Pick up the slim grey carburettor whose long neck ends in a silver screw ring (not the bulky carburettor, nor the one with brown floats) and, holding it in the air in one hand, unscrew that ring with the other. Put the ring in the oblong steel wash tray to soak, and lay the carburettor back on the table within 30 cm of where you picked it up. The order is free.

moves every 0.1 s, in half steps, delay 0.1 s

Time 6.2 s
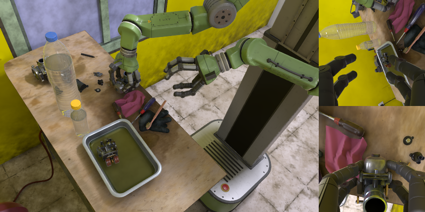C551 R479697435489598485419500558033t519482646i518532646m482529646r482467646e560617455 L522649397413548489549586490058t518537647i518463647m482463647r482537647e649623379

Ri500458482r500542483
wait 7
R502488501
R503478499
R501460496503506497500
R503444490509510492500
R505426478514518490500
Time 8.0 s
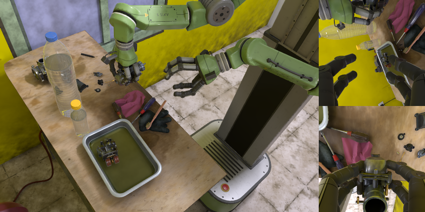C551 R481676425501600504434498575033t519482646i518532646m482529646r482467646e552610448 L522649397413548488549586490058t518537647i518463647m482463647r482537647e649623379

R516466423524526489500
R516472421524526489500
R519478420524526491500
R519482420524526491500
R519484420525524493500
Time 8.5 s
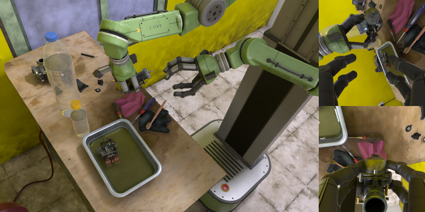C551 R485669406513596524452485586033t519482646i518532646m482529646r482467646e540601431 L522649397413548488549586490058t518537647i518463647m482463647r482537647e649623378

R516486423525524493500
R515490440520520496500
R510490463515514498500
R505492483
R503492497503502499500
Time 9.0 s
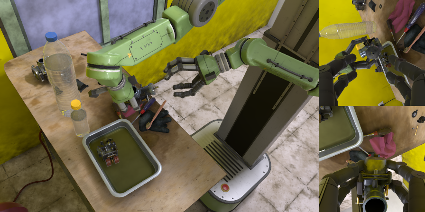C551 R488667391522590538466470589033t519482646i518532646m482529646r482467646e530591416 L522649397413548489549586490058t518537647i518463647m482463647r482537647e650623378

hold
hold
L490506499t500497500i500503500m500503500r500497500
L477514495499500502500t500495500i500505500m500505500r500495500
L463524492497502501500t500495500r500495500
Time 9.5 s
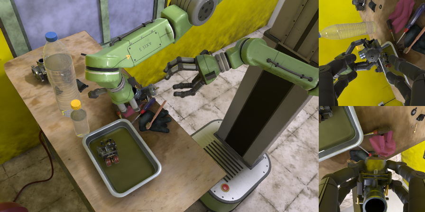C551 R488667391523589539466470589033t519482646i518532646m482529646r482467646e530591416 L521650397413548489549586490055t518536647i518464647m482464647r482536647e648623379

L454528494497504501500t500495500i500505500m500505500r500495500
L452528493497504501500t500496499i500505499m500505499r500494499
L458524495t500488497i500517496m500517496r500483496
L471516497499502502500t500497499i500503499m500503499r500496499
L484508499t500502501i500498501m500498501r500503501
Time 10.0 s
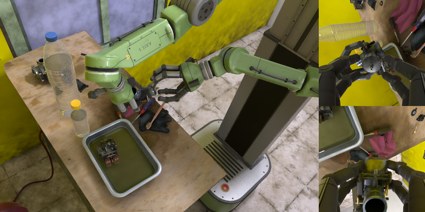C551 R488667391523589538466470589033t519482646i518532646m482529646r482467646e530591416 L509657395412547490548587487032t518525645i518477645m482477645r482522645e638623382

Lt500505502i500493502m500493502
L503500499
hold
Lt500494500i500505500m500505500r500494500
Lt500489500i500511500m500511500r500488500
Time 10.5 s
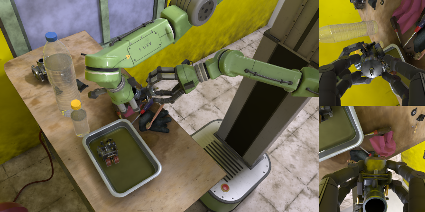C551 R488667391523589538466470589033t519482646i518532646m482529646r482467646e530591416 L507658395412547490547587487041t518529647i518472646m482472646r482528647e638623382

Lt500487500i500511500m500511500r500488500
Lt500496499i500504499m500504499r500495499
Lt500489495i500516494m500516494r500484493
Lt500482492i500526488m500524489r500475488
Lt500482492i500527488m500524489r500475488
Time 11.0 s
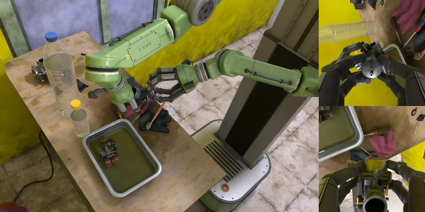C551 R488667391523589538466470589033t519482646i518532646m482529646r482467646e530591416 L507658395412547490548587487019t519517645i518482645m482484645r482516645e637623382

Lt500480491i500529486m500526487r500473486
Lt499479489i500532483m500529484r500470484
L504498501t499477488i500534481m500531483r500468482
Lt499478489i500532482m500529484r500469483
L504498501t499479489i500531483r500471483
Lt499480490i500530484m500528485r500471484
R502494501496502499500 L504498501522488503500t499481491i500529485m500527486r500472486
R502494501492504500500 L504498501561466507500
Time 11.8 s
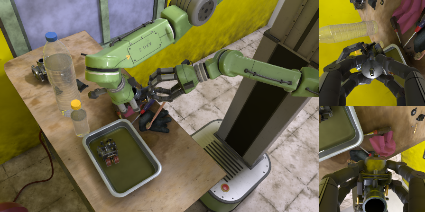C551 R488667391523590538466471590033t519482646i518532646m482529646r482467646e530591416 L507658395412547490547588492014t520514645i518484645m482486644r482514645e637623383

R501494503488506498500 L504498501591450512500
R501494503486506498500 L504498501603446514500t498482491m500526487r500473486
R501494503488508498500 L504498501605446514500t498484493i501525488m501522489r501476488
R501494503488508498500 L504498501603444512500t498482491i501528485m501525487r501474486
R501496503488506498500 L504498501603444512500m501525487r501474486
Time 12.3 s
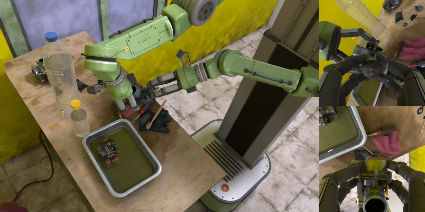C551 R488667391526593527471481594033t519482646i518532646m482529646r482467646e532595421 L507658395412547490522558578014t520514645i518484645m482486644r482514645e637624383

R502494501488506498500 L502498501603444514500i501528486m501525487r501474486
R501496503488506498500 L504498499605444514500i501527486m501524487
R501494503489508496500 L504496499605444514500
R501494503488508498500 L504498501603446514500
R501494503488506498500 L504498501603446514500
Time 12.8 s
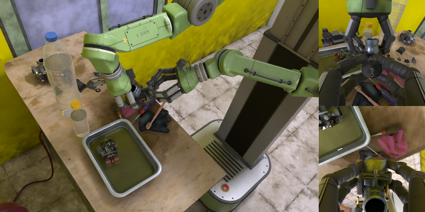C551 R488667391528595515477492597033t519482646i518532646m482529646r482467646e533597426 L507658395412547490474472592014t520514645i518484645m482486644r482514645e637624383

R501496503488506498500 L504498501603444514500
R501494503488506498500 L503496499603444514500
R501496503488506498500 L504498499603444514500
R501496503488506498500 L504498499605444512500i501528486m501525488r501474487
R501496504488506498500t499525487m501458480r501542482 L504498501603446512500i501528485m501525487r501474486
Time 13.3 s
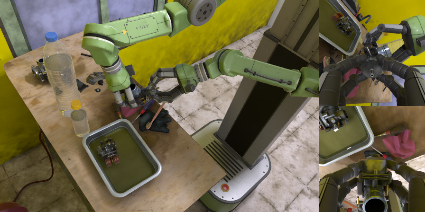C551 R488667391530595503482503598033t519482646i518532646m482529646r482467646e534600430 L507658395412547490452413514014t520514645i518484645m482486644r482514645e637624383

R501496503488506498500 L504498499603446514500i501528485m501525487r501474486
R501496503488506498500 L504498499603444514500i501528486m501525487r501474487
R501496503488506498500 L504498499603444514500t498482491i501528486m501525487r501474487
R501494504488506498500 L504498501603444512500i501528486m501525487r501474487
R501496504486506498500 L504498501605444512500i501527486m501525487r501474487
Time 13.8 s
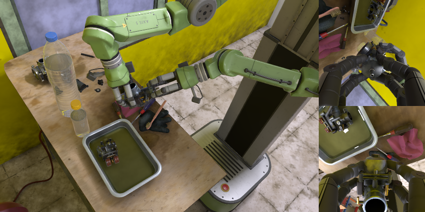C551 R487666391531595491488513598034t518482646i518532646m482529646r482467646e536603435 L507658395412547490478441422014t519514645i518484645m482486644r482514645e637624383

R501496503486506498500 L504498499605444514500i501527486m501525487r501474487
R501496503488506498500 L504500499603446514500i502528486m502525487r502474487
R501494503488506498500 L504498499603446514500i502528486m502525487r502474487
R503496503488506498500 L504498499603444512500i502528486m502525487r502474487
R501496503488506498500 L504498501603444512500i502528486m502525487r502474487
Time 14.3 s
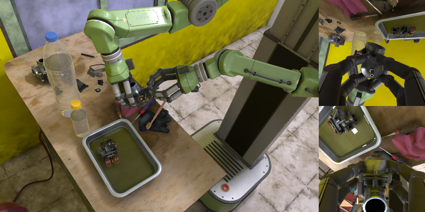C551 R487666392531593478494525597034t518482646i518532646m482529646r482467646e538606439 L507658395412547489526527407014t519514645i518484645m482486644r482514645e637624383

R501496503488506498500 L504498501605446514500i502528486m502525487r502475487
R501494503490504497500 L504498501582458511500t499491496i501515494m501513494r501486494
R502496501494502498500 L504498499542478505500t500499500i500501500m500501500r500499500
Lt500501500i500499500m500499500r500501500
L504500499t500501500i500499500m500499500r500501500
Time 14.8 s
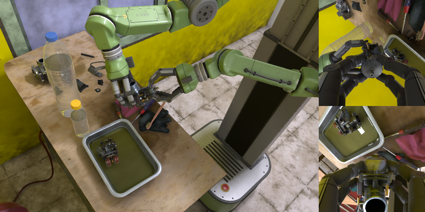C551 R487666392531590471498531595034t518482646i518532646m482529646r482467646e539607441 L507658395412547490545572446019t520517646i518482646m482484645r482516645e637624383

L504500501500500500500t500502499i500499499m500499499r500501499
R504494501 Lt500502500i500499500m500498500r500502500
L504498501t499509500i500491500m500490501r500511501
Lt499512501i500489501m500488502r500513501
Lt499508501i500488501m500487502r500511501
Li500496501m500494501r500504501
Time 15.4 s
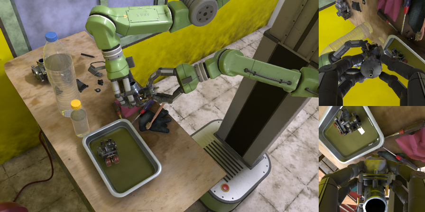C551 R487666392531591471497531595034t518482646i518532646m482529646r482467646e539607441 L507658395412547490545572446038t519527646i518473646m482474646r482526646e637624383

Li500501500m500499500
Lm500502500
Li500502500r500499500
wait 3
R503496499506498500500 L503498499459522496500
R503496497510496501500 L503498499419544491500
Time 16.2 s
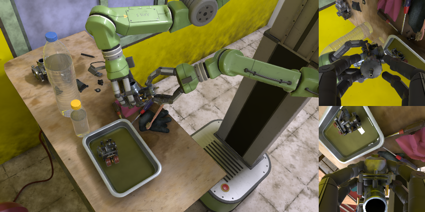C551 R487666392531591473497530595034t518482646i518532646m482529646r482467646e538607440 L507658395412547490542566438040t519528646i518472647m482472647r482528647e637624383

R503496497512494502500 L503498499399554489500
R503496497512492502500 L504498501397554488500
R503494497513492500500 L504498501397554488500
R503494499512494502500 L504500501397556486500
R503496499512494502500 L503498499397556486500
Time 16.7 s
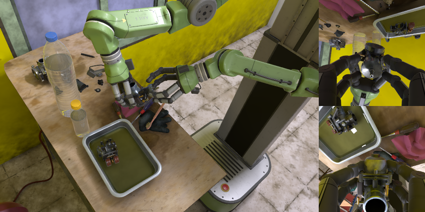C551 R487666392532594484491519598034t518482646i518532646m482529646r482467646e536604437 L507658395412547490502483402040t519528646i518472647m482472647r482528647e637624382

R503496499512494502500 L504498499397554488500
R503494497512494502500t501525488i500458483 L504498501397554488500
R505496497512494502500 L502498501397554488500
R503496497513494500500 L502498501397556486500
R503496499513494500500 L504498499397556486500
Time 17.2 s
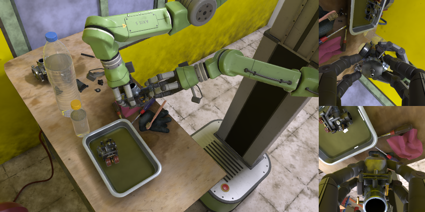C551 R487667391531595496486509599033t519482646i518532646m482529646r482467646e535602433 L507658395412547490460416463040t519528646i518472647m482472647r482528647e637624383

R503494497512492502500 L504498499397556488500
R504496499512492502500 L503500499395556488500
R503496499512494502500 L502498501397554488500
R503496499512494502500 L504498501397554488500
R503496497514494502500 L504498501397556488500e500504500
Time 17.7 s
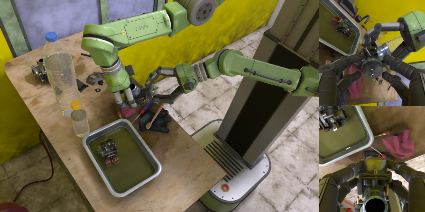C551 R487667391530595508479498598033t519482646i518532646m482529646r482467646e533599428 L507658395412547490457433561040t519528646i518472647m482472647r482528647e637623383

R503496497512494502500 L502498501397556488500
R505498497513494500500 L502498501397556488500
R503496499512494502500 L502498501397554488500
R504496499512492502500 L504498499397554486500
R503496499512492502500 L504498499397554486500
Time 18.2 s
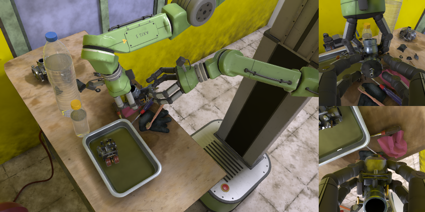C551 R487667391527594521474487596033t519482646i518532646m482529646r482467646e532596424 L507658395412547490497517599040t519528646i518472647m482472647r482528647e637623383

R503496499512494502500 L504498501397556488500
R503496497512494502500 L502498501397556488500
R505496497512494502500 L502498501397556486500
R503494497512494502500 L502498501397554486500
R504496499513494500500 L504500501397556488500
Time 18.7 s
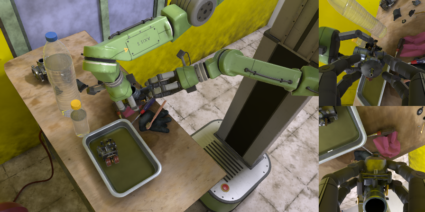C551 R487667391525591532469476592033t519482646i518532646m482529646r482467646e531593419 L507658395412547490540583538040t519528646i518472647m482472647r482528647e637622383

R504496499512494502500 L504500501403552488500
R503496499508496502500 L503498499437534493500
hold
L504498501496502501500
Lt500498500i500503500m500503500r500497500
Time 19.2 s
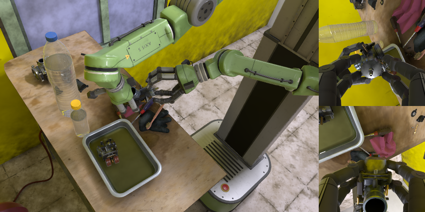C551 R487667390523590538466471589033t519482646i518532646m482529646r482467646e530591416 L507658395412547490548587486040t519528646i518472647m482472647r482528647e637621383

Lt500492500i500508500m500508500r500491500
Lt500488500i500512500m500512500r500488500
R504496501 Lt500497499i500505499m500505499r500495499
Lt500488495i500518493m500519493r500482493
Lt500481491i500528486m500530486r500471486
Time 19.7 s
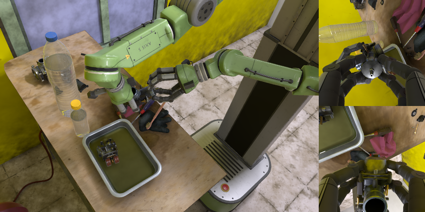C551 R488667391523590538467471590033t519482646i518532646m482529646r482467646e530591416 L507658395412546490547587486020t519519645i518483645m482482646r482518646e637621383

L503498499506496500500t500482493i500525489m500527488r500473488
R501494503496502499500 L504498499541478504500t500481492i500527487m500530485r500470485
R501494503490504497500 L504498501579458510500i500525487m500528486r500472486
R501494503488506498500 L504500501599448512500t499485493i500524488m500527487r500472487
R499494504488506498500 L504500501603446514500t498484492i500526486m500529485r500470485
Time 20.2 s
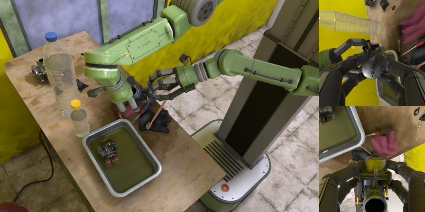C551 R488667391524591534468475591033t519482646i518532646m482529646r482467646e530592418 L507658395412547490543586527011t520513644i518486644m482484645r482517645e637622383

R499492502488506498500 L504498501603444514500t498483491i500528485m500531483r500468483
R499492502488506498500 L504498501603444514500
R501494503489506496500 L504498501605446514500m500530484
R501494503487508496500 L504498501605446514500t498484492i500527486r500469484
R501494503486508498500 L504498501603446514500
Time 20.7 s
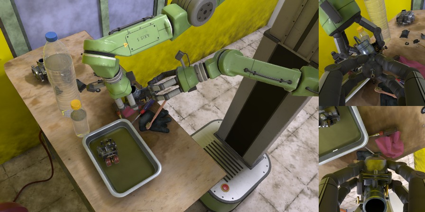C551 R487667391527594521474486596033t519482646i518532646m482529646r482467646e532596424 L507658395412547490498517598010t520513644i518487644m482484645r482517645e637623383

R499494502488506498500 L504498501603446514500
R501494503489506496500 L504498501603446514500
R501494503489506496500 L504498501605444512500
R501494503488508498500 L504498501605444512500i500526487m500529485r500470485
R502496501488508498500 L504498501603444514500
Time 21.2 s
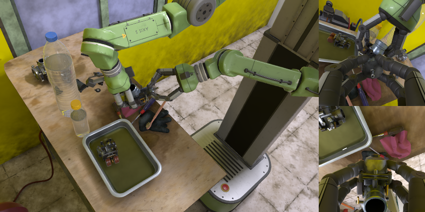C551 R487667391529595510479496598033t519482646i518532646m482529646r482467646e533598427 L507658395412547490460440569010t520513644i518487644m482484645r482517645e637623383

R502496501489508496500 L504498501603444514500
R501494503489506496500 L504496501603446514500
R501496503488506498500 L504496501603446514500
R501496503488508498500 L504498501603444514500
R501496503488508498500 L504498501603444514500
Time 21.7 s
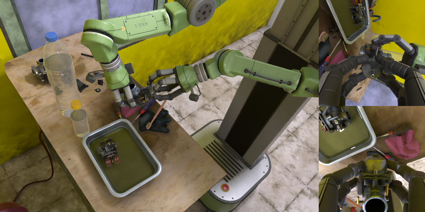C551 R487667391531595496485509599033t519482646i518532646m482529646r482467646e534602433 L507658395412547490460416464010t520513644i518487644m482484645r482517645e637624383

R501496503488506498500 L504496501605444514500
R501496503488506498500 L504498501605444512500
R501496503488508498500t499524489i501459483m501458480r501542482 L504498501603446512500
R501496503488508498500 L504498499603446514500
R499496502488506498500 L504498499603444514500
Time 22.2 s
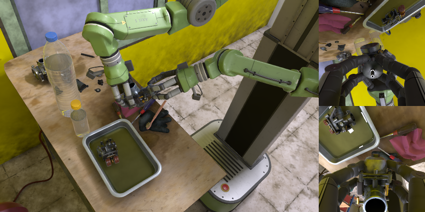C551 R487666391531594484491520598034t518482646i518532646m482529646r482467646e536605437 L507658395412547490502482402010t520513644i518487644m482484645r482517645e637624383

R501496504488506498500 L504498499603444512500
R501496504488506498500 L504498499605444512500
R501496504488506498500 L504498499605446514500
R501494503490506499500 L506498500596448514500
L510496501563466507500
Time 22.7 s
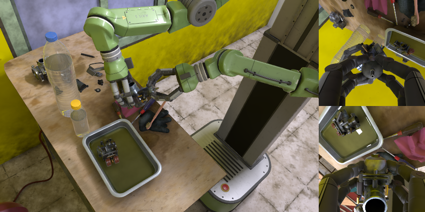C551 R486666392531591473497530595034t518482646i518532646m482529646r482467646e538607440 L507658395412546490542565436010t520513644i518487644m482484645r482517645e637624382

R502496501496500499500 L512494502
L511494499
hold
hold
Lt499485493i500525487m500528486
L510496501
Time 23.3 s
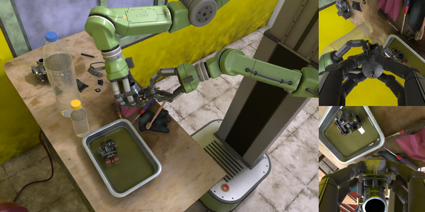C551 R487666392532590471498531595034t518482646i518532646m482529646r482467646e538607441 L508657395412547490545572446010t520513644i518487645m482484645r482517645e638624382

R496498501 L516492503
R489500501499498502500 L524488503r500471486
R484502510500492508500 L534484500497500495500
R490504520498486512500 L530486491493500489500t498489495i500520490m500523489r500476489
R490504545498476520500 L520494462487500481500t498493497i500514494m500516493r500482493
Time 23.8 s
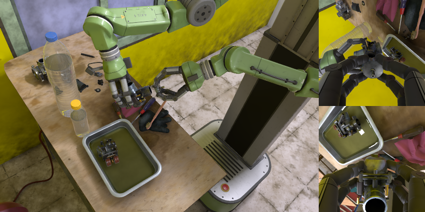C551 R484668393529592472492531595034t518482646i518531646m482529646r482467646e538607441 L513655394414550489547569445010t521513644i518487644m482485645r482517645e642624381

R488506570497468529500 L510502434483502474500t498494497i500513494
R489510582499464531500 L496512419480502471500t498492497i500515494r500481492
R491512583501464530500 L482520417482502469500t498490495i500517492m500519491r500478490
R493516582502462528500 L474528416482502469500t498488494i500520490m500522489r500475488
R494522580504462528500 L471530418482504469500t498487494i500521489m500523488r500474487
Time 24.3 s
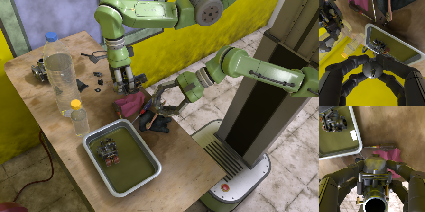C551 R481671413512597477456526586034t518482646i518531646m482529646r482467646e547612449 L511660375428567481560546435010t520513644i518487644m482485645r482517646e633624382

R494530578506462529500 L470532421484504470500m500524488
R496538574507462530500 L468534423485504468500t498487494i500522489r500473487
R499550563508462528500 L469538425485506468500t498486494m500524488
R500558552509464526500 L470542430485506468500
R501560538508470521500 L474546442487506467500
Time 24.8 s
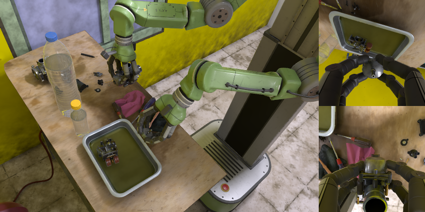C551 R479683431494598484425507566034t518482646i518531646m482529646r482467646e558616454 L503671355448581474566519427010t520513644i518488644m482486645r482517646e612619379

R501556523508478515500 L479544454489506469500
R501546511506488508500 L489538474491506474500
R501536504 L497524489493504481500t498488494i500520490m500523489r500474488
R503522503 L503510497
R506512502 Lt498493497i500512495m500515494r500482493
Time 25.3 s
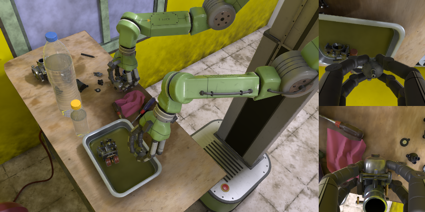C551 R478696435489598486419499558034t518482646i518531646m482529646r482467646e560618455 L499679348464588470564500424010t520513644i518488644m482486645r482517646e598613377

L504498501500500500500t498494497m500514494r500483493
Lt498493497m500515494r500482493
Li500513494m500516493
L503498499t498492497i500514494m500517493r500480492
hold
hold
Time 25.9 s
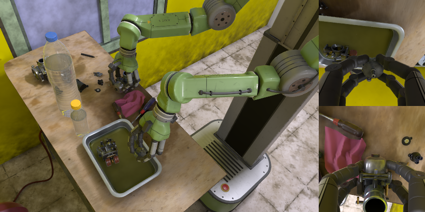C551 R478696435489598486419499558034t518482646i518531646m482529646r482467646e560619455 L499679349464588470564500424011t520514644i518487644m482485645r482517646e598613377

R502498501t500513495i500478494m500477493r500523494 L499508502
Rt500499500i500499500m500499500r500501500 L497522503
Ri500501500m500501500r500499500 L492538504
Rt500499500i500501500m500501500r500499500 L490550505
Rt500499500i500501500m500501500r500499500 L491556503t498491496i500515493m500518492r500479491
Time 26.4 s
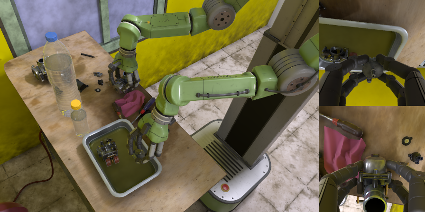C551 R478696435489598486419499558038t518479646i518533646m482531647r482464647e560619455 L498685349464588470565500424011t520514644i518487644m482485645r482517646e594611376

Rt500498500i500502500m500502500r500498500 L496556501500502500500t498489495i500518492m500520491r500477490
Rt500486500i500509500m500508500r500492500 L499546497t498487494i500520490m500523489r500474488
Rt500480500i500514500m500515499r500487500 L501536498t498486494i500522489m500524488r500473487
Rt500479500i500516500m500516500r500485500 L501524498
Ri500509500m500509500r500491500 L503514499t499487494i500521490
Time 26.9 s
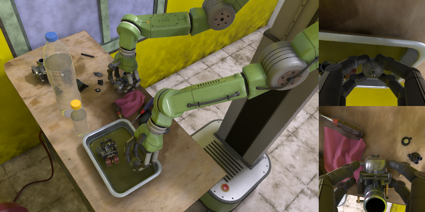C551 R478696435489598487419499558064t518463647i518544647m482542647r482455647e560619455 L496698349464589470564500423010t520513644i518488644m482485645r482517646e585604375

Ri500503500m500502500r500497500 Lt499493497i500514494m500516493r500481492
Ri500498500r500502500 Lt499503500i500499500m500501499r500496498
Ri500497500r500504500 Lt499511502i500488502m500490501r500507500
Ri500497500m500499500r500505500 Lt499512503i500487503m500489502r500508501
Lt498511502i500487502m500489502r500509501
